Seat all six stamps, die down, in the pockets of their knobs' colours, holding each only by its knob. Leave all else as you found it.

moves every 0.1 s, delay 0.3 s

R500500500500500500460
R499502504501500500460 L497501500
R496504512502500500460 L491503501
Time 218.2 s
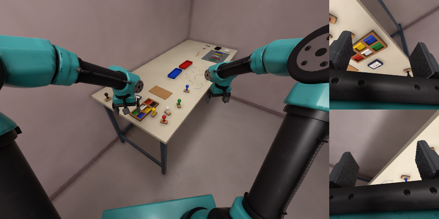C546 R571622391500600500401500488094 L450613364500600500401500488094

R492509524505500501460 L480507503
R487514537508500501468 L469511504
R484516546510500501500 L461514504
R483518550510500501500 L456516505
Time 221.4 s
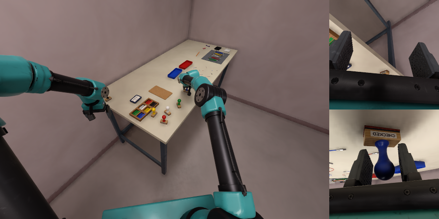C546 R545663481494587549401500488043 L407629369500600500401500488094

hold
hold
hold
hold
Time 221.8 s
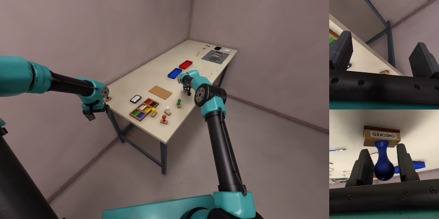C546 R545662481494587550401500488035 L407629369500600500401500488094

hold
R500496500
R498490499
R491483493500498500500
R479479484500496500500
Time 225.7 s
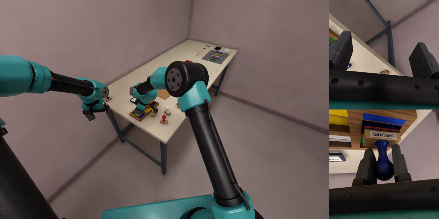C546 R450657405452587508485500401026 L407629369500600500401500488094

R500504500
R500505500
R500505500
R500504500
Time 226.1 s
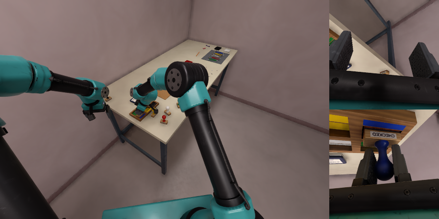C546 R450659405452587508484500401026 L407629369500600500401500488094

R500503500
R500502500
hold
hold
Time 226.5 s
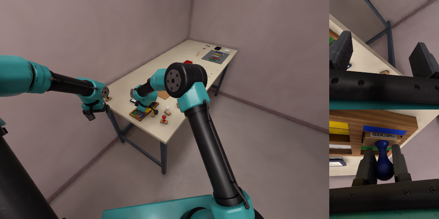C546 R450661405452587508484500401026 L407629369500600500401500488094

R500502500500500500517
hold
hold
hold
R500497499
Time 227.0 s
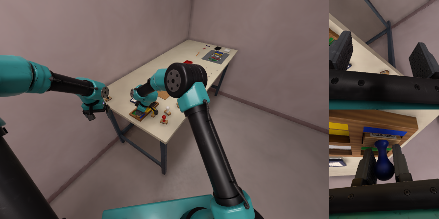C546 R450661405452587507484500401032 L407629369500600500401500488094

R502491499
R508483499 L502500500500500500460
R520476497 L508501501499500500460
R531472494 L516503503497499500460
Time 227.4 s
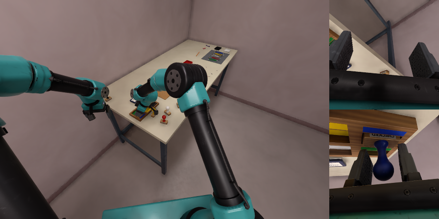C546 R450660405452587508484500401043 L407629369500600500401500488094

R540475492 L529506506495498499460
R545479491 L539508508493497499468
R549483491 L545509510492497499500
R550486490 L548510510492497499500
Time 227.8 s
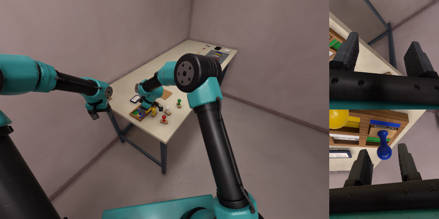C546 R460650403452587508484500401043 L412630370500600497401500486071

R550488490 L548510510492497498500
R551488490 L549510510492497498500
R550489490 L548510510492497498500
R550489490 L549510510492497498500
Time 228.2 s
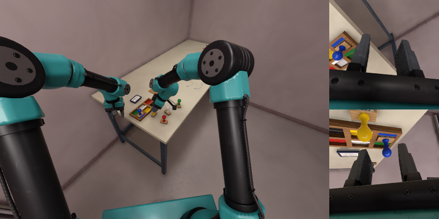C546 R482643398452587508484500401043 L432634375502599486402500482043

R550489490 L549510510492497498500
R550489490 L549509509492497498500
R550490491 L549510510492497498500
R550489491 L548510510492496497500
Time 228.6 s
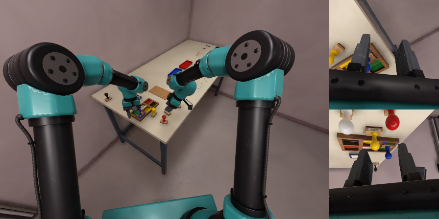C546 R504637394451587508484500401043 L454639379506596474403500477043

R550489490 L548510510492496497500
R550489490 L548509510493497498500
R548490491 L546509510493497498500
R541491492 L539508508494497497500
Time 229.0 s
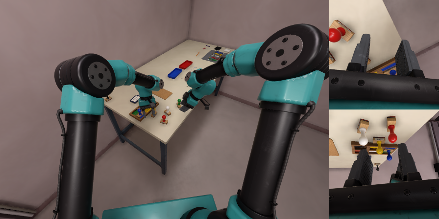C546 R526632390451587508484500401043 L475643383511592463404500472043

R530494494 L528506506495498498500
R518496496 L517503503497499499500
R507498499 L507502501
R502499500
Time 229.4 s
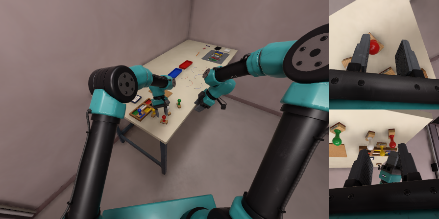C546 R546628386451587508484500401043 L494646387515588454405500468043

L500500501
hold
hold
L499505500
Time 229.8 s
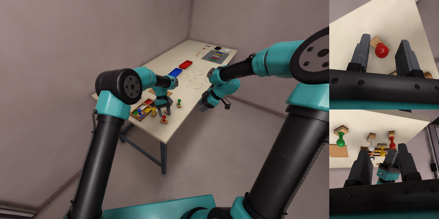C546 R549627385452587508484500401043 L497647388516587453405500468043

L499511501
L499519501
L499524502
L499524501
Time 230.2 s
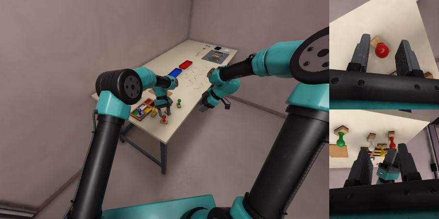C546 R549628385452587508484500401043 L497648388516587453405500468043

L500520500
L500513500
L500509500
L500504500
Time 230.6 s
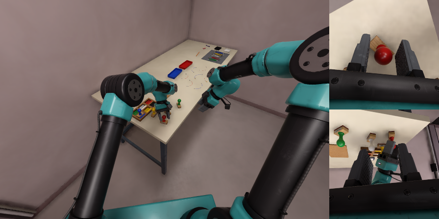C546 R549628385452587508484500401043 L497658389516587453405500468043

hold
hold
L500500500500500500469
hold
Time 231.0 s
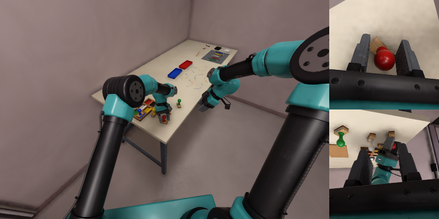C546 R549628385452587508484500401043 L496662388516587453405500468043

hold
hold
hold
hold
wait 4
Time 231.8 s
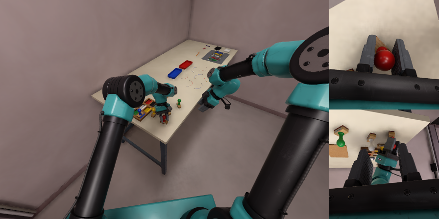C546 R549628385452587508484500401043 L497661388516587453405500468027

L500496500500499500500
L500489501500497500500
L499480503500493500500
L498470507500487500500
L494466512500483500500
L490468518500482500500
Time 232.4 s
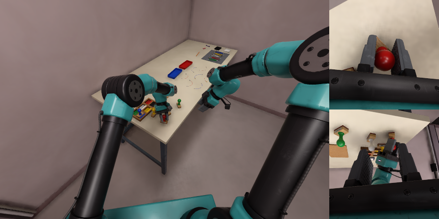C546 R549628385452587508484500401043 L496659389517587453406500466026

L487475524500482499500
L484482529500482500500
L482488532500482500500
L481494534500482500500
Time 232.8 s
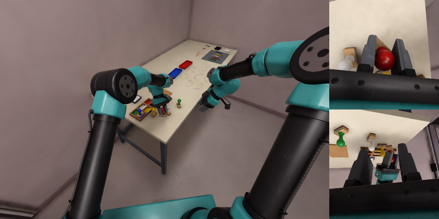C546 R549628385452587508484500401043 L494646394527587458416500445026

L481499534500482500500
L481503534500482500500
L480505534500482500500
L480507534500482500500
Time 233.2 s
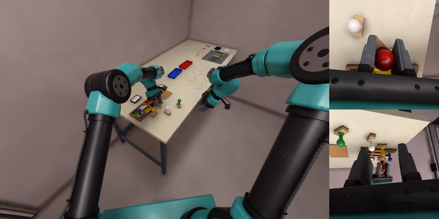C546 R549628385452587508484500401043 L486640407538587467434500424026

L481509534501482500500
L481511534501482500500
L482513532501482500500
L482518531500482500500
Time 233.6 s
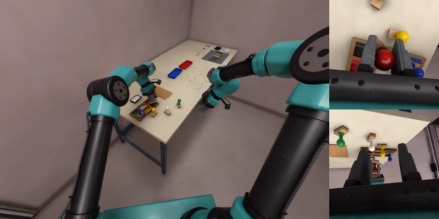C546 R549628385452587508484500401043 L477642422545586478458499409026

L486521525500483500500
L491523517500486500500
L495518509501490500500
L498511504
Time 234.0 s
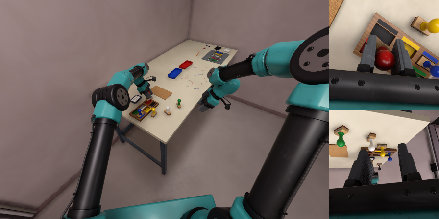C546 R549628385452587508484500401043 L469647437550586491484500401026

L500504501500498500500
hold
hold
hold
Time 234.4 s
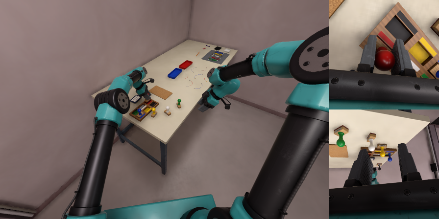C546 R549628385452587508484500401043 L466655442551586499499500400026

L499500499501500501500
L498502498501499502500
L498503499501499502500
L499504500
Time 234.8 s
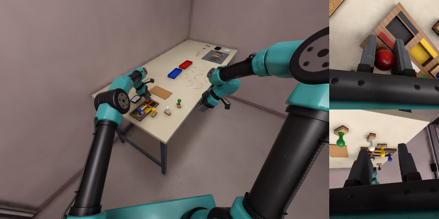C546 R549628385452587508484500401043 L466655441550587500500500400026

L500504500
L500504500
L500504500
L500505500
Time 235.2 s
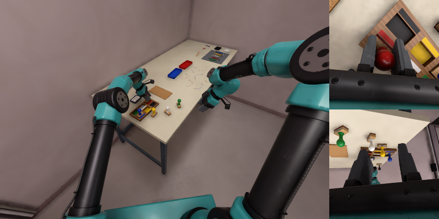C546 R549628385452587508484500401043 L466657441549587501501501400026

L500505500
L500504500
L500503500
hold
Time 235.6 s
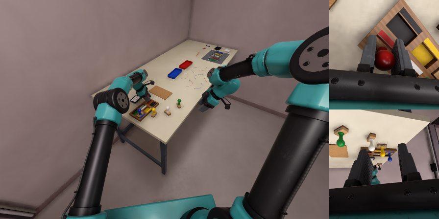C546 R549628385452587508484500401043 L466659441549587501501501400026

hold
hold
L500500500500500501517
hold
L500500500500500500500
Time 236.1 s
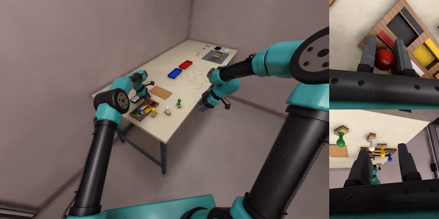C546 R549628385452587508484500401043 L466660441549587501501501400026

hold
hold
hold
L502497500
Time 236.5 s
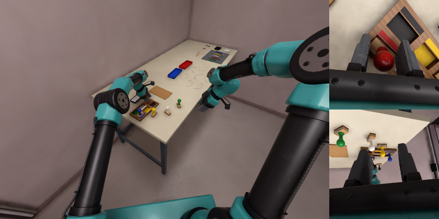C546 R549628385452587508484500401043 L466660441548588501501501400043

L505491499
L516485497
L532481496500501499500
L546483494
L551488493
L553491492500501500500
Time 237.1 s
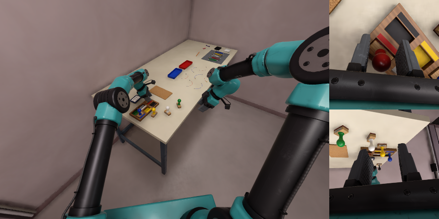C546 R549628385452587508484500401043 L469656441548588501501501400043

L554494492499502499500
L555495492
L554495492500501499500
L553494492
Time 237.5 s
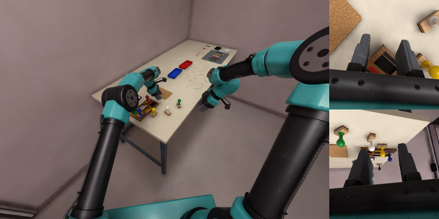C546 R549628385452587507484500401043 L491650438549587501499501400043

L552496493500501500500
L542496495500501500500
L529498496
L515498498500501499500
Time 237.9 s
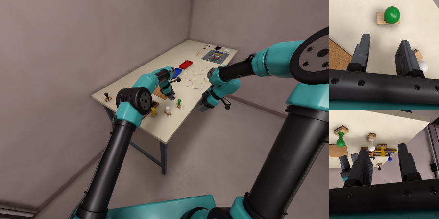C546 R549628385452587507484500401043 L515648434550587499497500400043

hold
hold
hold
L500500500
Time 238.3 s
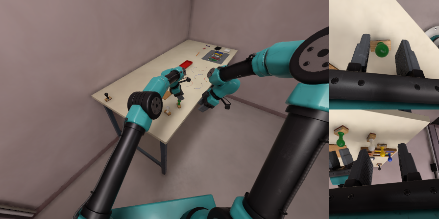C546 R549628385452587508484500401043 L528647432550587498496500400043

L500503500
L499507500
L497515500
L496523500
L497525499
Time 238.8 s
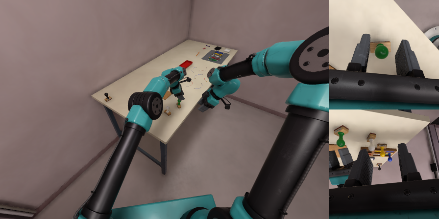C546 R549628385452587508484500401043 L529647432550586498496500400043

L499523499
L500518500
L500512500
L500506500
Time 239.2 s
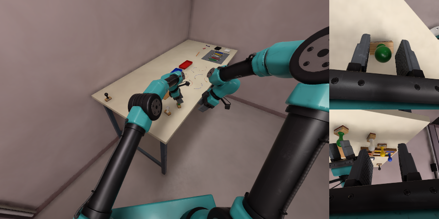C546 R549628385452587508484500401043 L527656432550586498496500400043

hold
hold
L500500500500500500469
L500500500
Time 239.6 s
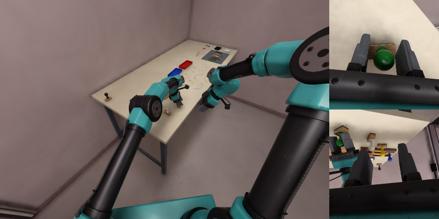C546 R549628385452587508484500401043 L527661432550586498496500400043

hold
hold
hold
hold
